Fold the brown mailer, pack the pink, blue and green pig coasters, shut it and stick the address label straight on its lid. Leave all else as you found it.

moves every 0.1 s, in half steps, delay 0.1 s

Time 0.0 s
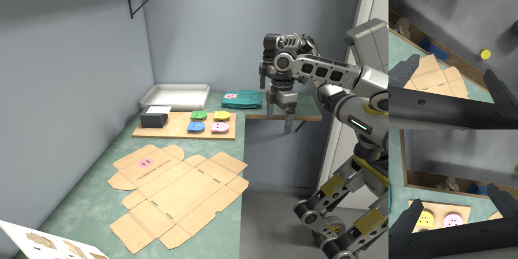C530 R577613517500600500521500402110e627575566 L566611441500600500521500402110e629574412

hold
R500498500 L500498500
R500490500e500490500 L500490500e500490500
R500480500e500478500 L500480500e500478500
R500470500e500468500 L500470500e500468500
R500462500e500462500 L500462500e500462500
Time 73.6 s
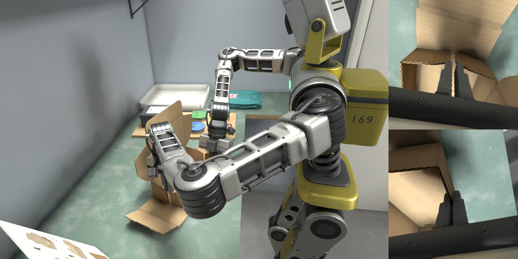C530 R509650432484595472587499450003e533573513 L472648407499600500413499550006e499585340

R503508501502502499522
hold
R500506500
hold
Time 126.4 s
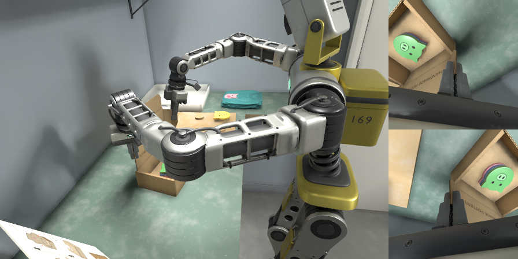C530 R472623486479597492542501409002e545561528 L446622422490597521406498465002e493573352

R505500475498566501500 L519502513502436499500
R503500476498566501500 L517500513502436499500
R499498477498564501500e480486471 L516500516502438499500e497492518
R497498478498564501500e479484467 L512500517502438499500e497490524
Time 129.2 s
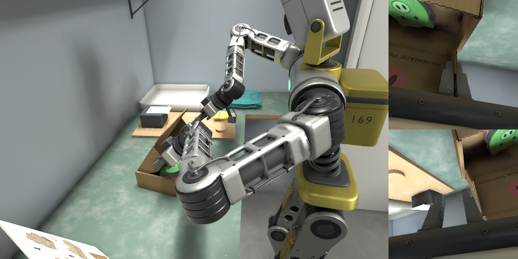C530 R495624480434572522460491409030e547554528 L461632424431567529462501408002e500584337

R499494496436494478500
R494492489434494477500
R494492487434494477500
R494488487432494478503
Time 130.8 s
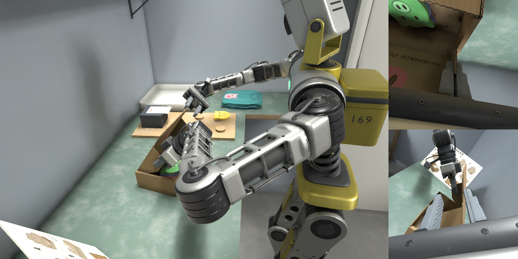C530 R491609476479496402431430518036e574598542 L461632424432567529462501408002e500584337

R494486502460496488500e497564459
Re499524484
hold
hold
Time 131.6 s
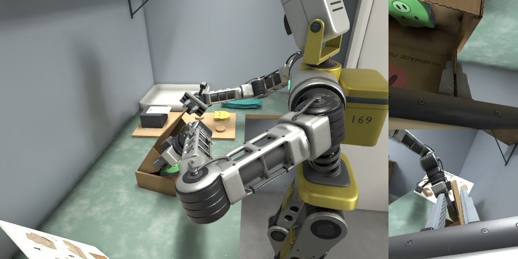C530 R489604471480474405425442532024e572613532 L461632424432567529462501408002e500584337

R492492475e493514485
R498496492500500500488
hold
L500502500500500500516
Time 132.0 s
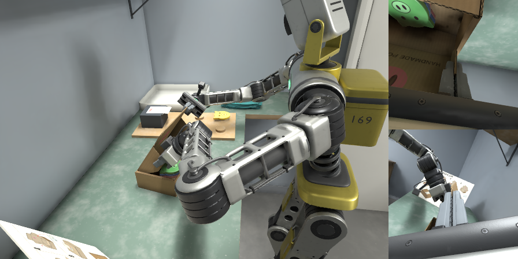C530 R487603467480474405425442531002e570616529 L461632424432567529462501407002e500584337

hold
R500500500 L502498499
L515484495
L530468488e505482488
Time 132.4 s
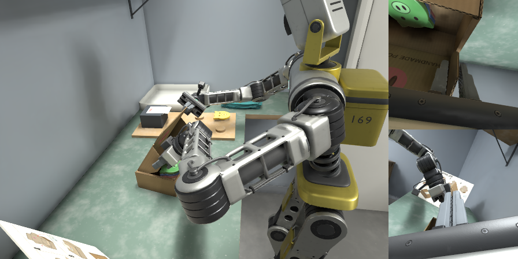C530 R487603467480474405425442532002e570616529 L462632424432567529462501407018e500584337

L539460483e507478481
L536462480e510480478
L513474462e523480459
L486484444
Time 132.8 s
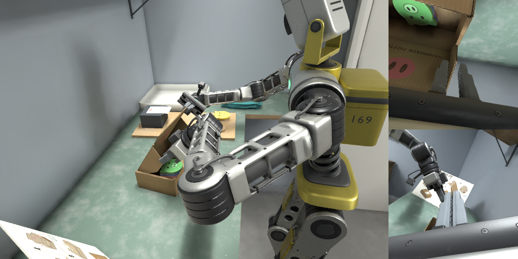C530 R487603467480474405425442532002e570616529 L469624420432567529462501408018e502581333

L474492433
R502502499501500502500 L472492438500504500509
R506504498504500507500e504510494 L475498468492524496500
R511508494507500515500e506518487 L476504497484546495508
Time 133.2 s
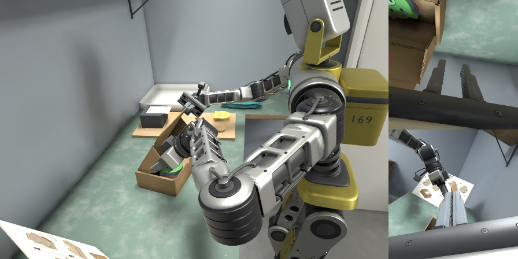C530 R487603467480475405426441531002e570616529 L464622407433567530459500409027e511577321

R513512494508500518500e505522484 L477508514479558492500
R513514494509500520500e505520482 L480510515479560492506
R513514494509500520500e505520482 L480508515480560492500
R511514494508500518500e505520482 L479508513480560492508
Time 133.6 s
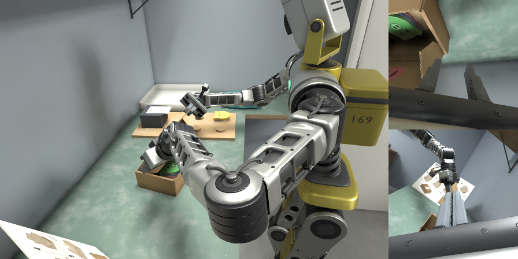C530 R490605466483478404435430528002e571620526 L459624409452576544426492433041e512573319

R511514494508500518500 L480508511479562492500
R511514494509500520500 L482510510479562492507
R509514495509500520500 L482508510480562492500
R509514495509498520500 L482508510480562492507
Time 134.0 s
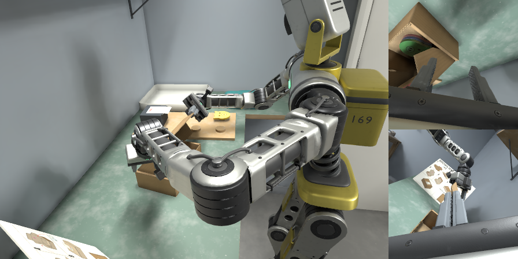C530 R492608465485481403445420524002e572623523 L455626412478585547404490473056e507571324

R509514495509498520500 L482508508480562492500
R509514495509500520500 L482512508479560492507
R509516495509500520500 L484522516479558494500
R510516497509500520500 L492536526482554495500e465506581
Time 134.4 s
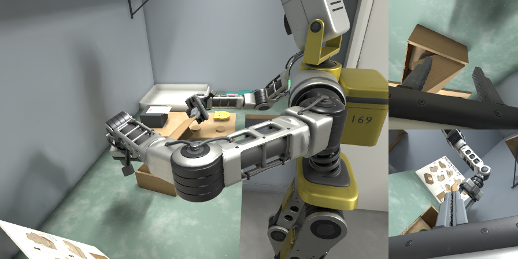C530 R495611464488485402457412518002e573624523 L451628414503592538402495518070e499572337

R510514497509500520500 L505560542488534495500e471516574
R508514498509500520500 L515574552495514497500
L514568537
R502504499503500510500 L505546515501500502500
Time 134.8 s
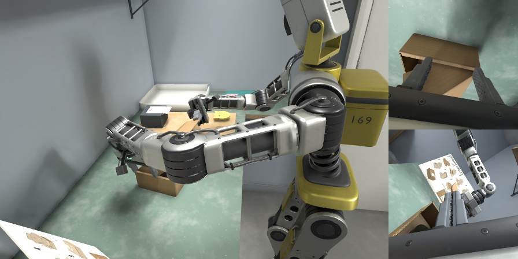C530 R496614463490489401469406513002e574625523 L453641423514594530408501539070e493575352

R502512499510500526500 L501524502
R504520499519500546500 L500510500
R502524499525500557500
R498526501525500559500
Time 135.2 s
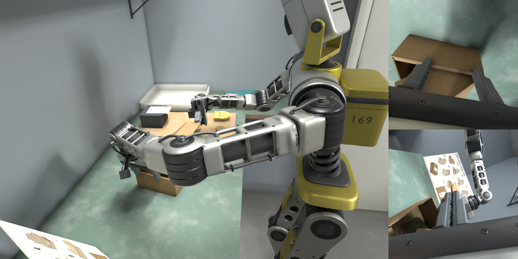C530 R497617462491496400491401504002e574625522 L453644423513594530408500539070e493578354

R496526501525500559500
R492526502523500560500
R490524503523500560500e501496504
R489524504525500559500
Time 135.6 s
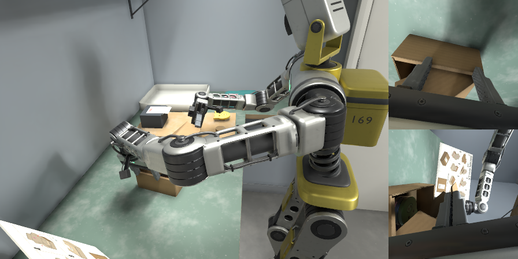C530 R496622463490510401533406487002e574625522 L453644423513594530408500539070e493578354

R485522505525500559500
R483520506525500557500
R482518508523500558500
R482516508522500556500
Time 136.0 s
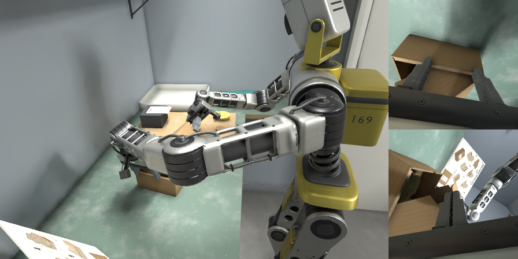C530 R494626464482522404567432472002e574625522 L453644423513594530408500539070e493578354

R487510504515500535500
R496502501506500511500
R504496499496500489500
R509492495488500470512
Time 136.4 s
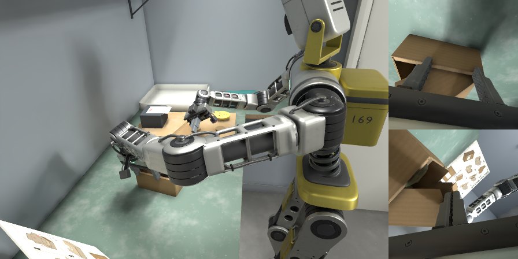C530 R492628465478526406579448467002e575626522 L453644423513594530408500539070e493578354

R511490494484500463500
R509492495486500463500
R506496498490500476500
R502500499
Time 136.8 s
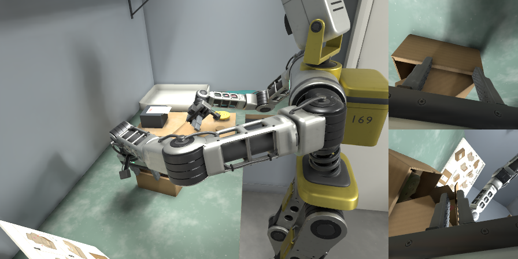C530 R494625464484521404563427474014e574625522 L453644423513594530408500539070e493578354

hold
hold
R505488541509496501504
R509476575520492504516
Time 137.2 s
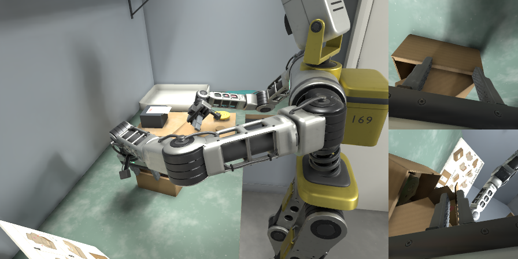C530 R495626464485521403562426474014e574625522 L453644423513594530408500539070e493578354

R508468569538486509500
R503468541554478510511
R501466523561474512500
R499468517561474514511
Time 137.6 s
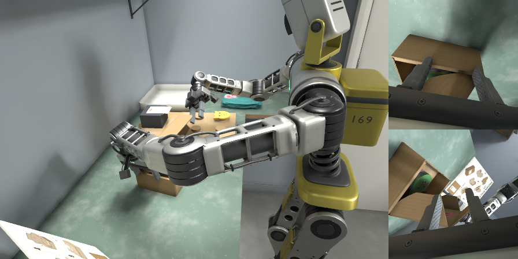C530 R496619476494549413570440461041e570615530 L453644423513594531408500539070e493578354

R496468514561476514500
R490464509562476511509
R483462499562476511500e432414492
R474462485561474512507e430396485
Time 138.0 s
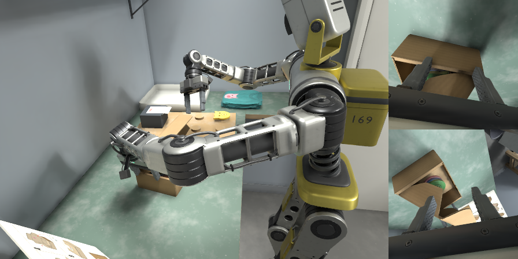C530 R495611479501582443582467454061e557601532 L453644423513594530408500539070e493578354

R464466465557476513500e427386469
R453470446550480511500e427388448
R451484425536486507500e430426426
R452496410518492505500e440462417
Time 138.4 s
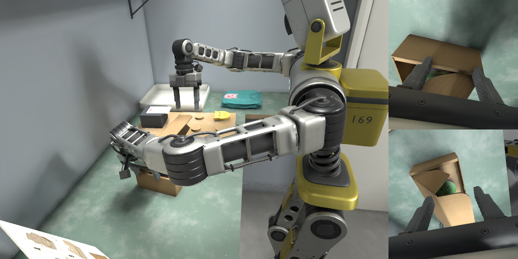C530 R487604470500598480591492460068e542578525 L453644423513594531408500539070e493578354

R456508403507498502500
R462510407
R477510440
R489504478
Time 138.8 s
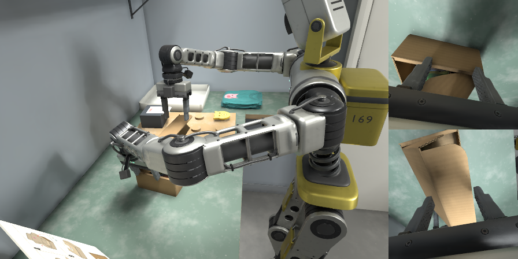C530 R479606451500599486592495461068e530572507 L453644423513594531408500539070e493578354

hold
hold
R512500542
R526502586
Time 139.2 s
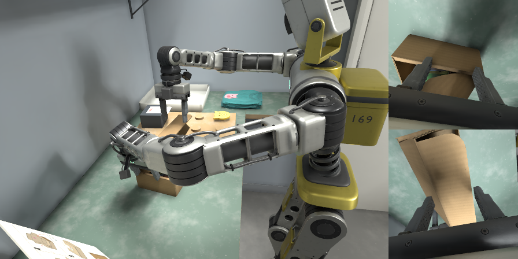C530 R478606450499599485592495461068e529572505 L453644423513594531408500539070e493578354

R533502609
R530502600
R517500560
R505502522
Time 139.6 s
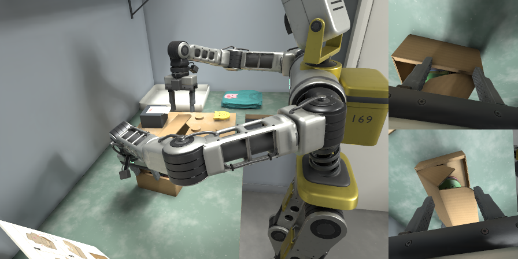C530 R485606471499599485592495461068e538575520 L453644423513594531408500539070e493578354

hold
hold
hold
hold
R481498473
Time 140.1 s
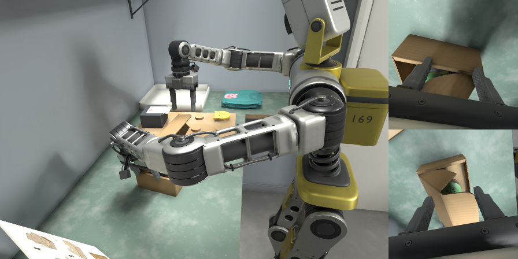C530 R485606472499599485592495461068e539575522 L453644423513594531408500539070e493578354

R464496446500498500500
R457496432e461482437
R458500436e465484436
R463508436e472490440
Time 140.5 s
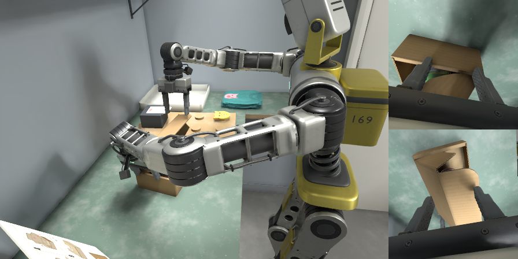C530 R478605461500599485592495462068e534573513 L453644423513594531408500539070e493578354

R470518438
R485530459501500502500
R500538481501500504500
R511542494500500506500
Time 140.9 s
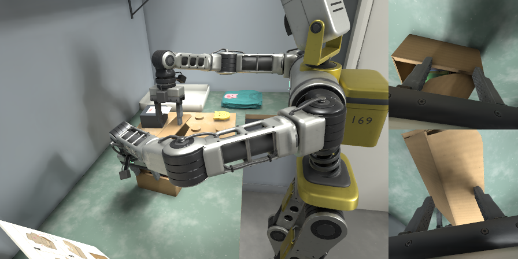C530 R473610451499599486592495462068e528573502 L453644423513594531408500539070e493578354

R513544496502500506500
R513548496502500506500
R510552497502500506500
R504554499503500510500
